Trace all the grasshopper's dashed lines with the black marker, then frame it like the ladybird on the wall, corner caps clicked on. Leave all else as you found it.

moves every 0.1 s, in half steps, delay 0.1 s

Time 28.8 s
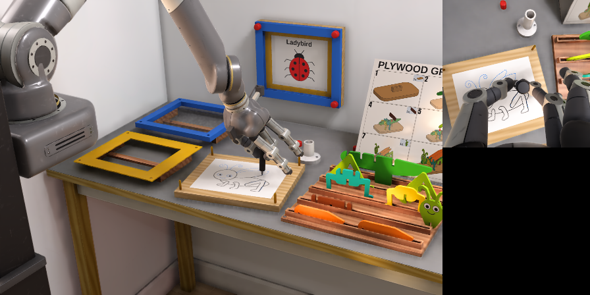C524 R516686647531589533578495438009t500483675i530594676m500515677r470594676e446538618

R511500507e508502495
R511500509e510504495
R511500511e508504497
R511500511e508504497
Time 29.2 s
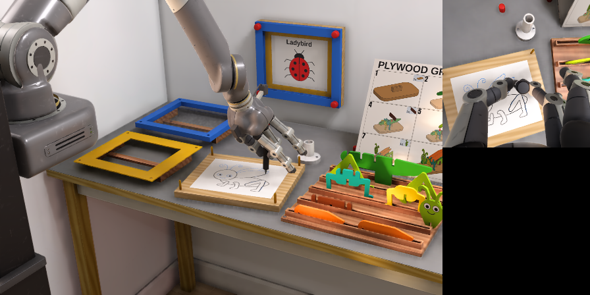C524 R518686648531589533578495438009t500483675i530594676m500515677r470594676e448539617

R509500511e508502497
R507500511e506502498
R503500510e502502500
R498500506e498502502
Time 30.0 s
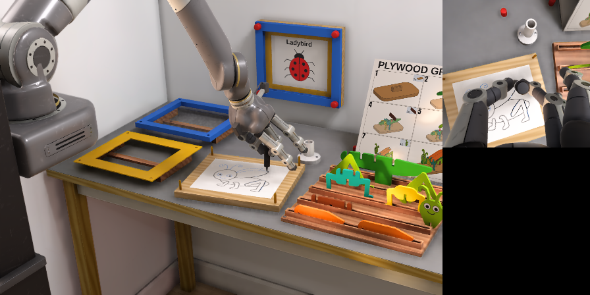C524 R518686652531589533578495438009t500483675i530594676m500515677r470594676e448539617

R488502505e489500507
R486500503e489500507
R486500503e489500507
R486502503e489500507
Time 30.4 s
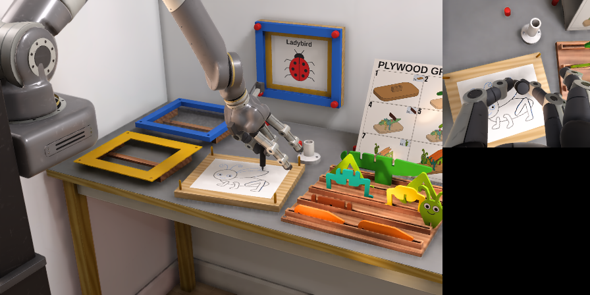C524 R515686653531589533578495438009t500483675i530594676m500515677r470594676e446539618

R486502503e489500507
R486500503e490500505
R492500503e494500502
Re496500502
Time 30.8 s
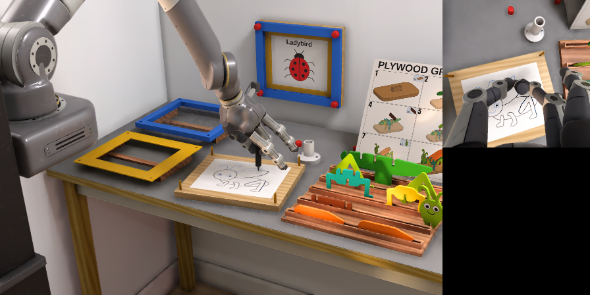C524 R513686654531589533578495438009t500483675i530594676m500515677r470594676e443539619

Re500500500
hold
R498500500
R494502500
R488500501
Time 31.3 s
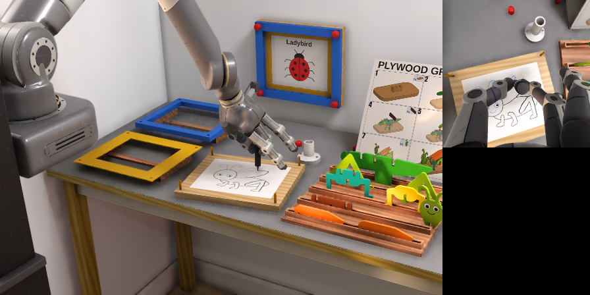C524 R512686654531589533578495438009t500483675i530594676m500515677r470594676e443539620

R486500501
R486502501
R486502499
R486500499
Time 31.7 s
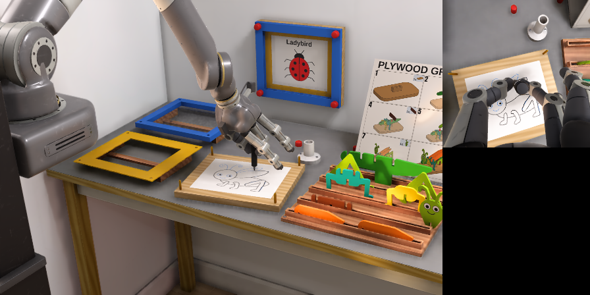C524 R510686654531589533578495438009t500483675i530594676m500515677r470594676e440538621

R486500499
R486502499e488498505
R486500499e488498505
R486500499e486500505
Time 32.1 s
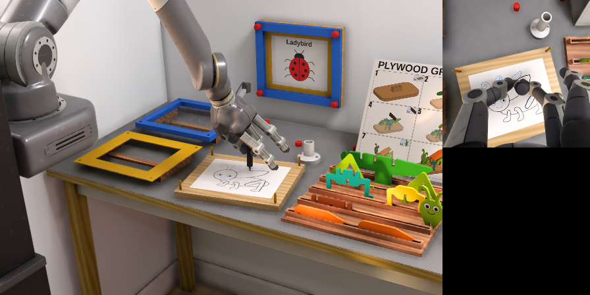C524 R507686654531589533578495438009t500483675i530594676m500515677r470594676e438538622

R486502499e488500505
R486500497e488498505
R486500497e486500505
R486502497e488500505
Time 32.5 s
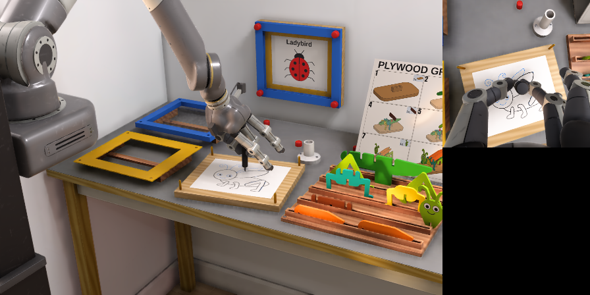C524 R503686653531589533578495438009t500483675i530594676m500515677r470594676e434538624

R486500497e488500503
R488500495e486500505
R488502495e490498503
R488502495e488500505
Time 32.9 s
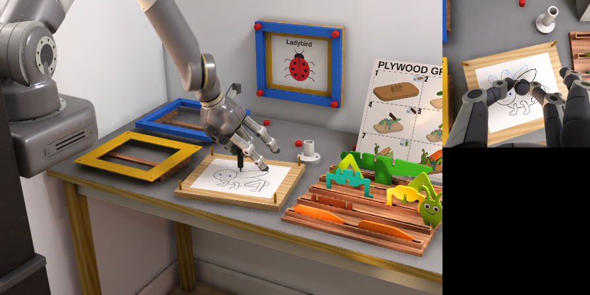C524 R501686652531589533578495438009t500483675i530594676m500515677r470594676e432538624

R490500497e490500503
R492500499e494498500
R496496498e498494498
R496492496e498492496
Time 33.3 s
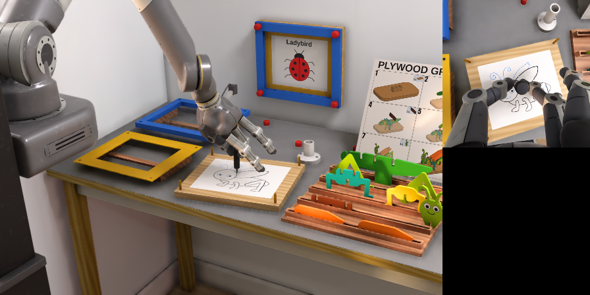C524 R498686652531589533578495438009t500483675i530594676m500515677r470594676e430538625

R485494485e486492501
R476498472e476496506
R478500476e478500506
R485502485e488502503
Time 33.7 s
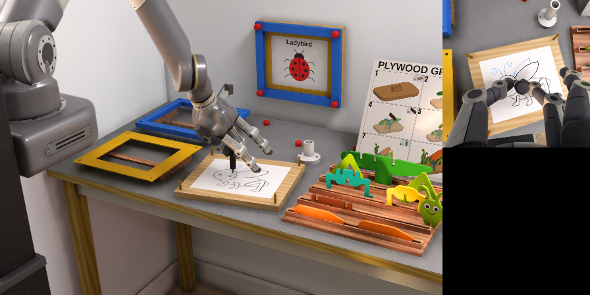C524 R495685648531589533578495438009t500483675i530594676m500515677r470594676e427536625

R493504493e496502502
R500506496e500506504
Re500506504
R500502500
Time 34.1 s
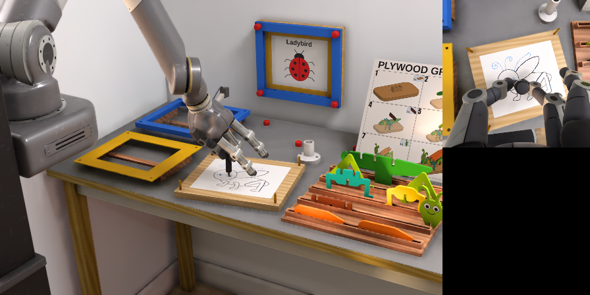C524 R493686646531589533578495438009t500483675i530594676m500515677r470594676e425537626

hold
hold
R496502502
R492502505
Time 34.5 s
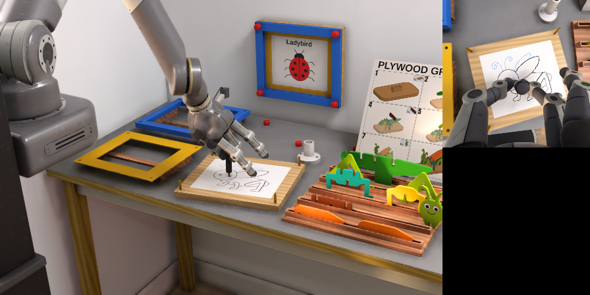C524 R493686646531589533578495438009t500483675i530594676m500515677r470594676e425537626

R493502507
R495502510
R499502512
R503500510
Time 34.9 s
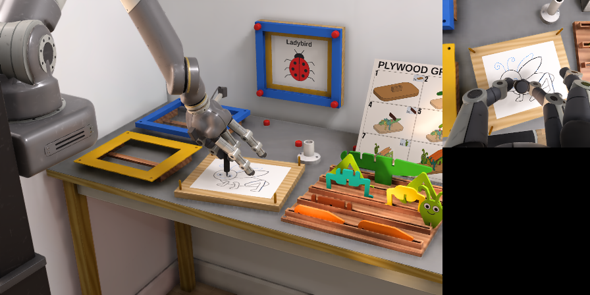C524 R492686648531589533578495438009t500483675i530594676m500515677r470594676e424537627

R505500508e506500498
R507502507e508500497
R508500505e508500497
R510500501e508502499
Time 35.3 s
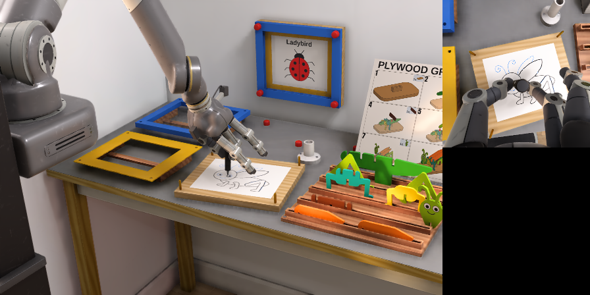C524 R493686650531589533578495438009t500483675i530594676m500515677r470594676e425537626

R510502497e508502499
R508502495e508502499
R505500494e504500500
R503502492e502502500
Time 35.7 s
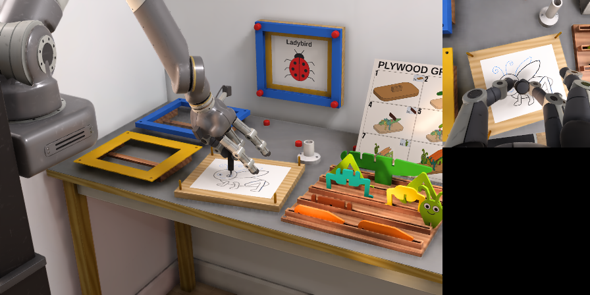C524 R495686649531589533578495438009t500483675i530594676m500515677r470594676e427537626

R501502492e500502500
R499500490
R497502490
R493500493
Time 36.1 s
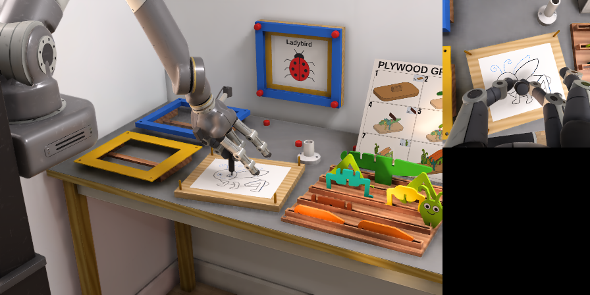C524 R495686647531589533578495438009t500483675i530594676m500515677r470594676e426537626

R494500495
R494502498
R492502501
R490500501
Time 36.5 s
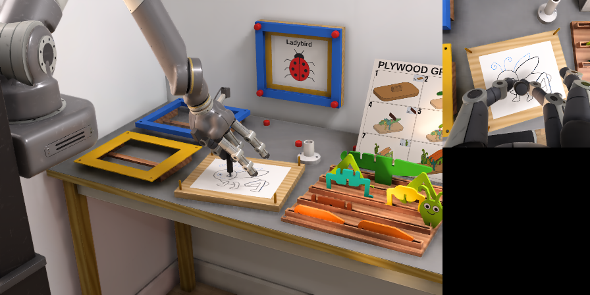C524 R494686646531589533578495438009t500483675i530594676m500515677r470594676e425537626

R494496500
R498492500
R496494496
R493500493e496498500
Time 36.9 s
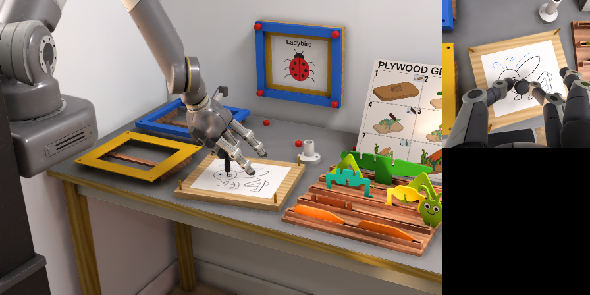C524 R492685646531589533578495438009t500483675i530594676m500515677r470594676e424536626

R494504495e498504502
R498506498e498506504
R500504500e500504504
R500502500e500502502
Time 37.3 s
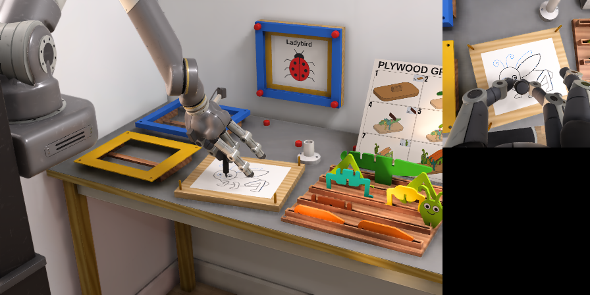C524 R491686645531589533578495438009t500483675i530594676m500515677r470594676e423537626

Re500502500
hold
hold
R496502498
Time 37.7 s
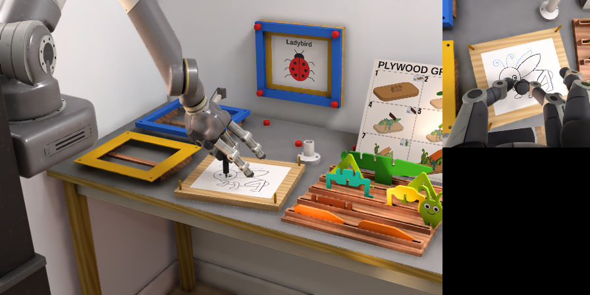C524 R491686645531589533578495438009t500483675i530594676m500515677r470594676e423537626

R492502497
R490502497
R492502499
R492502501
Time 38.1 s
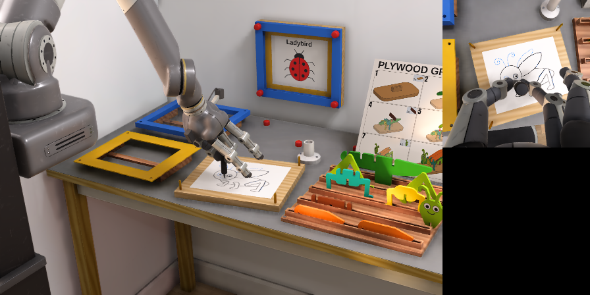C524 R490686645532589533578495438009t500483675i530594676m500515677r470594676e422537627

R490502503
R490502505
R493502509
R495502508
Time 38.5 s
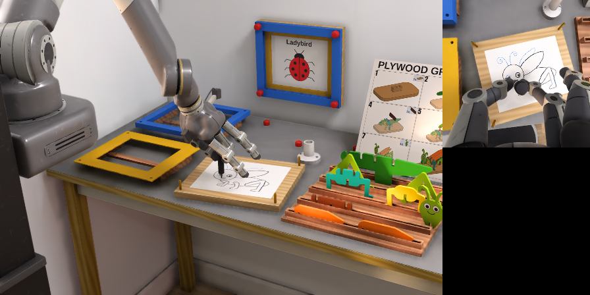C524 R488686645532589533578495438009t500483675i530594676m500515677r470594676e420537627

R497502506
R497502506
R497500506
R498496504
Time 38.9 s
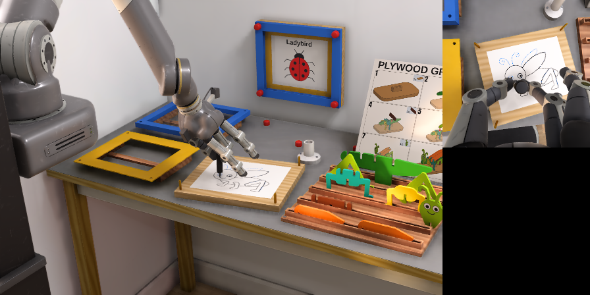C524 R487686647531589533578495438009t500483675i530594676m500515677r470594676e419537627

R500492502
R505494508e506494496
R507500513e510498497
R507504511e506504502
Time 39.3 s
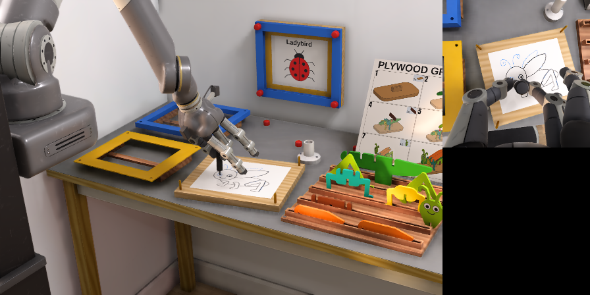C524 R487685648531589533578495438009t500483675i530594676m500515677r470594676e420536627

R502506504e500508504
R500504500e500506504
R500502500e500502502
Re500502500
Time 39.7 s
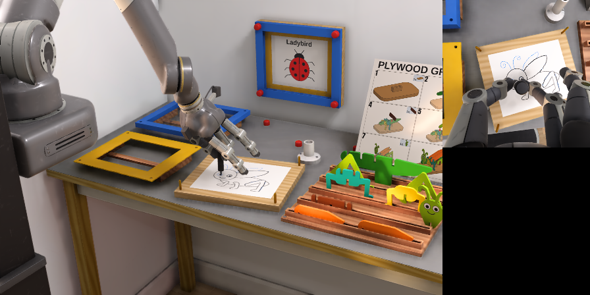C524 R488686649531589533578495438009t500483675i530594676m500515677r470594676e420537627

hold
hold
R502502504
R507502509
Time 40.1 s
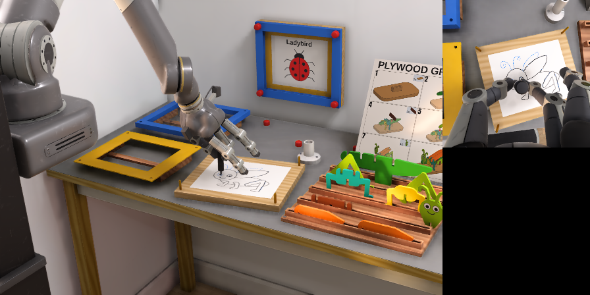C524 R488686649531589533578495438009t500483675i530594676m500515677r470594676e420537627

R505502510
R501500510
R497500508
R495502506
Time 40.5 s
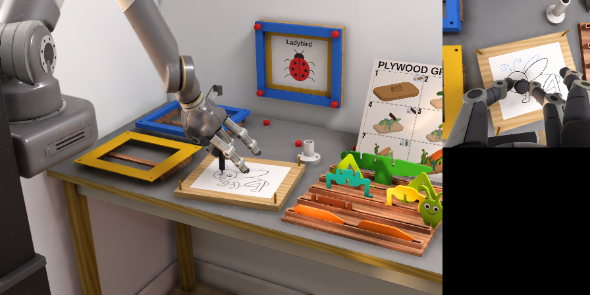C524 R489686651531589533578495438009t500483675i530594676m500515677r470594676e421537627

R492502505
R490502503
R490502501
R490502497
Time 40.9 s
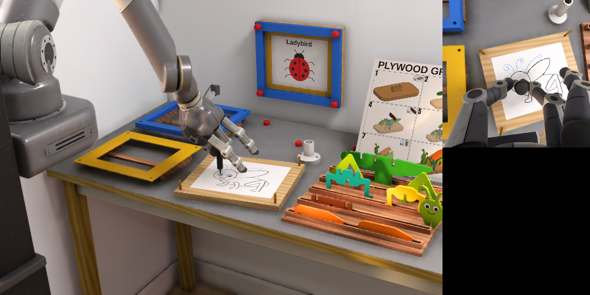C524 R487686652531589533578495438009t500483675i530594676m500515677r470594676e419537627

R492502495
R495502492
R497502490
R499502490
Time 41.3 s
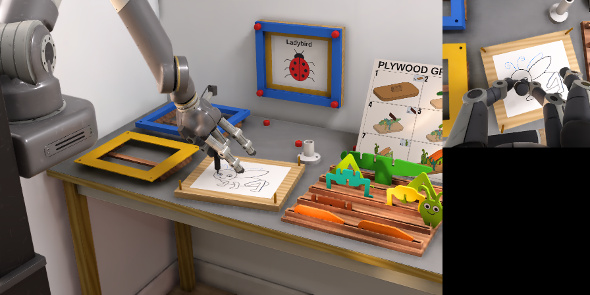C524 R486686651531589533578495438009t500483675i530594676m500515677r470594676e418537627

R503502490e504500500
R505502492e508500499
R507502493e508500499
R508502495e508500499
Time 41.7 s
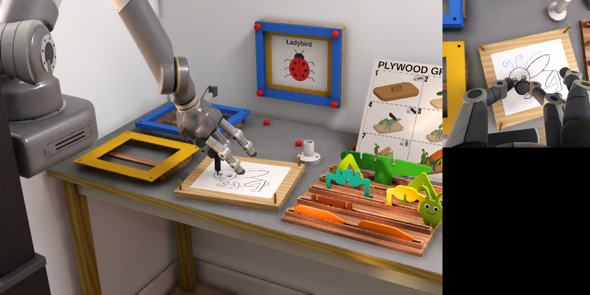C524 R486686650531589533578495438009t500483675i530594676m500515677r470594676e418537627

R510502497e508502499
R510502499e508502499
R510502501e508502499
R508500503e506500500
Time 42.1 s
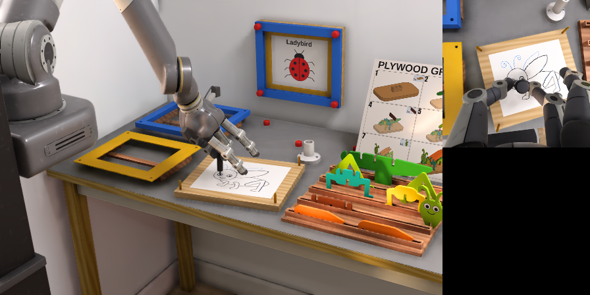C524 R488686649531589533578495438009t500483675i530594676m500515677r470594676e421537627

R504496504e504496498
R502492506e502492496
R501490518e502490494
R501490534e502492494
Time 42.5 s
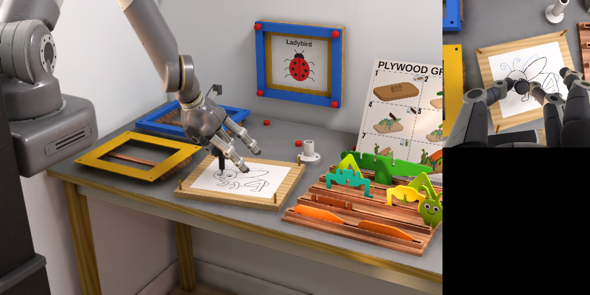C524 R489685651531589533578495438009t500483675i530594676m500515677r470594676e421536626

R502496548e504498498
R502500552e506506502
R502504544e506506502
R500506530e506508503
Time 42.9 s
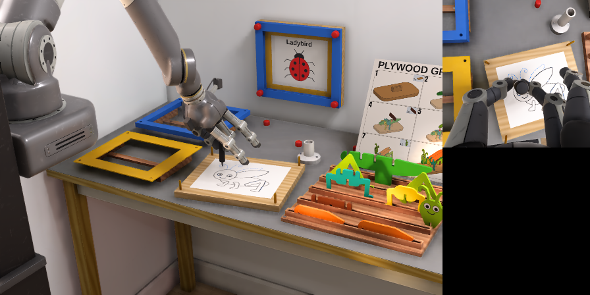C524 R489685661531589533578495438009t500483675i530594676m500515677r470594676e422535626

R499508514e500510506
R500508504e498508506
Re500506502
hold
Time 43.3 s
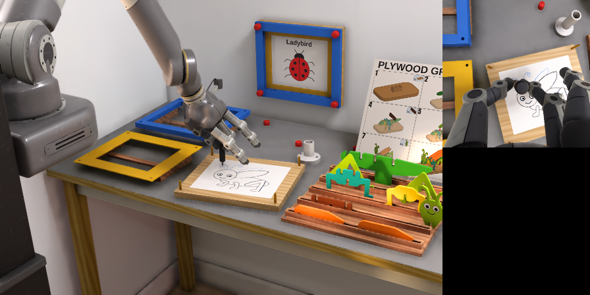C524 R489686664531589532578495438009t500483675i530594676m500515677r470594676e423537627

R500502500
hold
hold
R500502502
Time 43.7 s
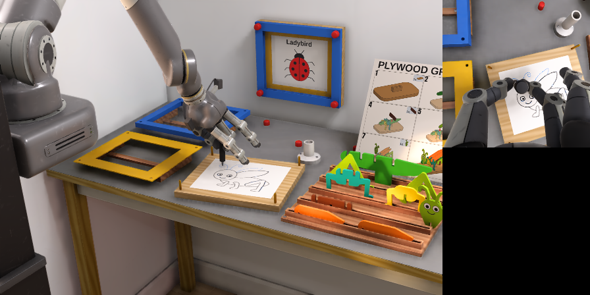C524 R489686664531589533578495438009t500483675i530594676m500515677r470594676e423537627

R500502506
R504502506
R506502503
R506502498
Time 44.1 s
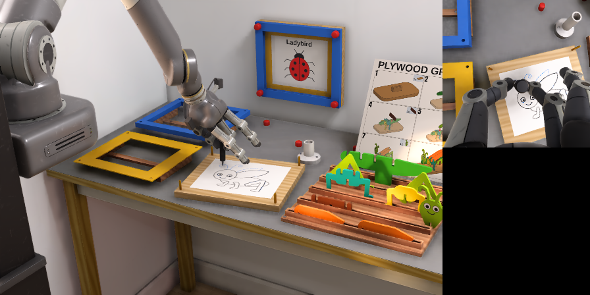C524 R490686665531589533578495438009t500483675i530594676m500515677r470594676e424538626

R504502496
R503502492
R503502490
R501502490
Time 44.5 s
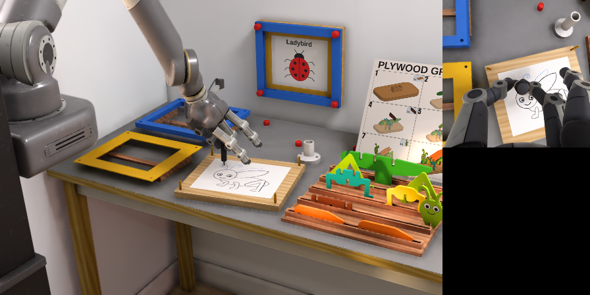C524 R490686664531589533578495438009t500483675i530594676m500515677r470594676e424537626

R497502492
R492502495e492500503
R490502495e490500503
R490502499e490500503
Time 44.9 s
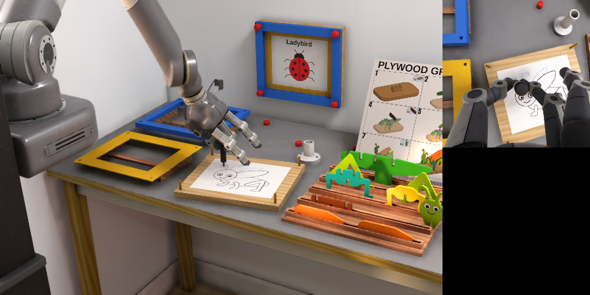C524 R489686662531589533578495438009t500483675i530594676m500515677r470594676e423537627

R490502501e492500503
R492502505e494500502
R495502506e496500500
R497502508
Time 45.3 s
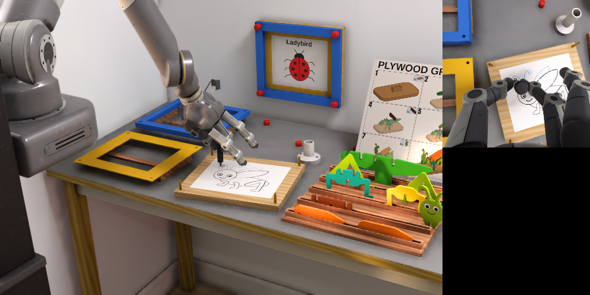C524 R487686663532589533578495438009t500483675i530594676m500515677r470594676e421537627

R499502510
R501502512
R505502512
R509502511
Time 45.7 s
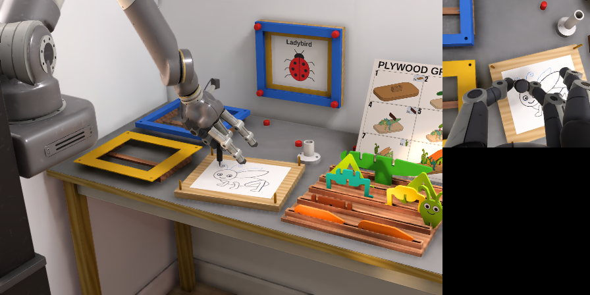C524 R487686665531589533578495438009t500483675i530594676m500515677r470594676e421537627

R513502509
R512500505
R510500501
R512502497
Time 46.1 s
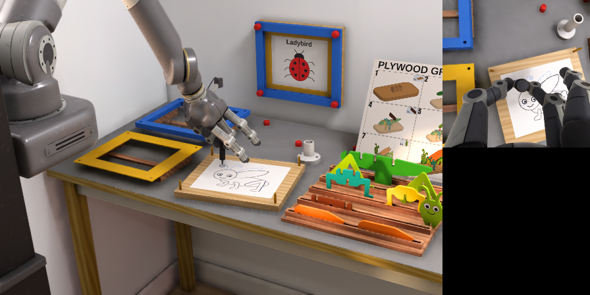C524 R489686666531589532578495438009t500483675i530594676m500515677r470594676e424537626

R511502493
R509502489e506500500
R507502487e504500500
R507502487e502500500
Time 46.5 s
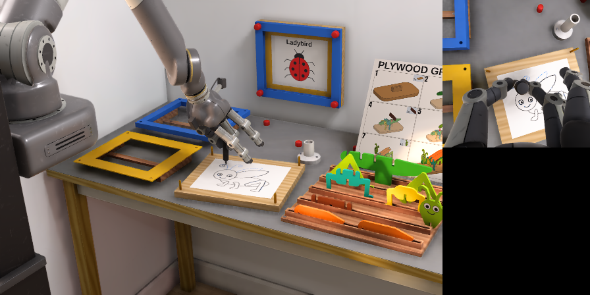C524 R491686665531589533578495438009t500483675i530594676m500515677r470594676e426537626

R505502486
R503502484
R501502484
R499502484
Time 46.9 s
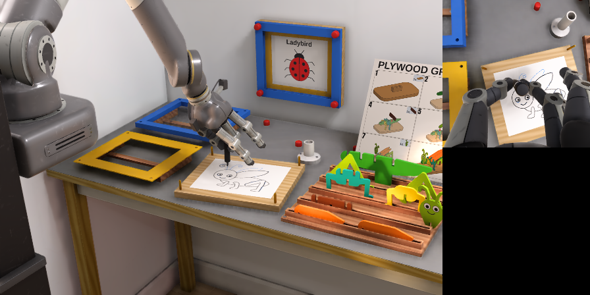C524 R492686662531589533578496438009t500483675i530594676m500515677r470594676e426537626

R499502484e496500500
R497502484e496500500
R497502486e496500502
R499502490e498500502
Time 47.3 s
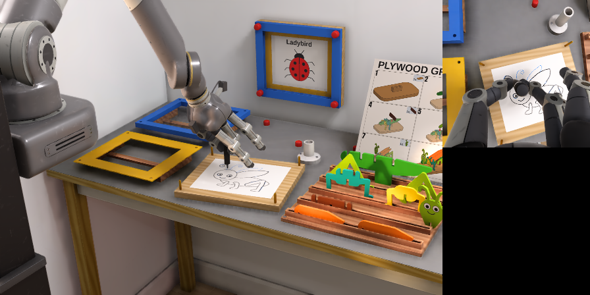C524 R492686659531589533578496438009t500483675i530594676m500515677r470594676e425537626

R501500492
R502496494
R504492498
R508494499
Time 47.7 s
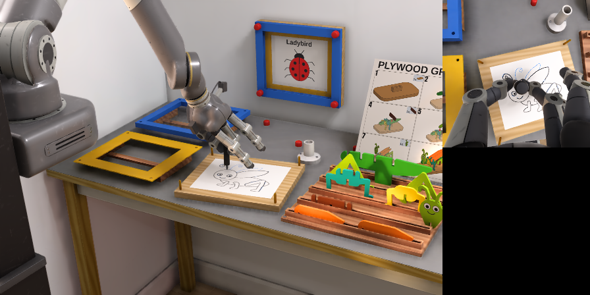C524 R492685657531589533578495438009t500483675i530594676m500515677r470594676e425536626

R512500499
R508504499
R502506500
R500504500
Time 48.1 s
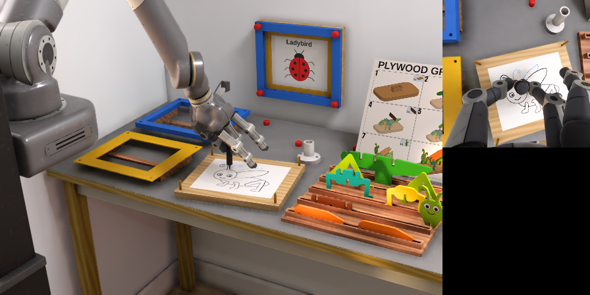C524 R494686657531589533578495438009t500483675i530594676m500515677r470594676e426537626

hold
hold
R502502504
R503502508
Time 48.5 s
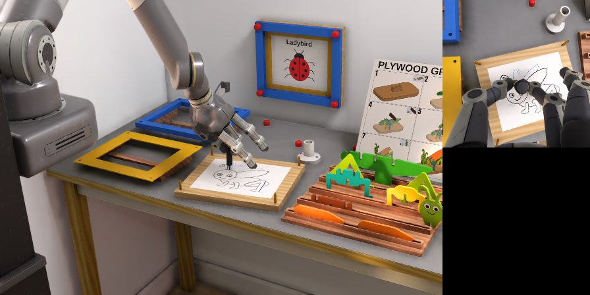C524 R494686657531589533578495438009t500483675i530594676m500515677r470594676e426537626

R505502510
R507502511e508502497
R507502513e510502497
R505500516e508502499
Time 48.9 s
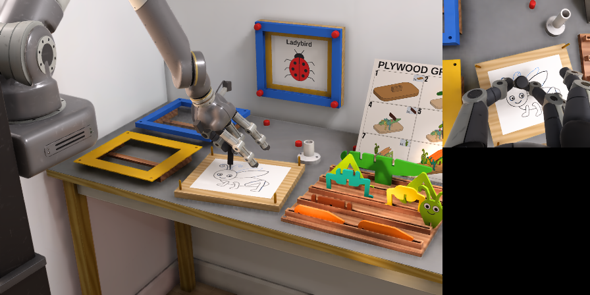C524 R495686659531589532578495438009t500483675i530594676m500515677r470594676e428537625

R507500515e506502500
R509502511t500521491m500462478e508504499
R509500509e510502497
R511500511e512502497
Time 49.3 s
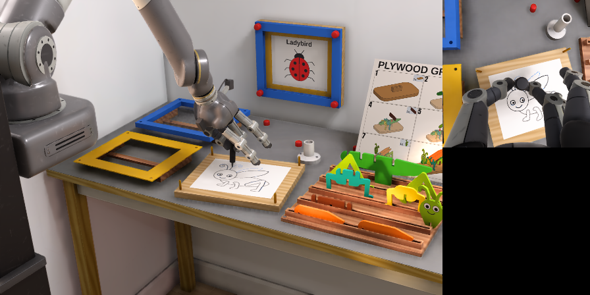C524 R497686662531589532578495438009t500482675i530594676m500514677r470594676e430538625

R513502509e512502497
R512502505e512502497
R512502503e512502497
R514502501e512502497
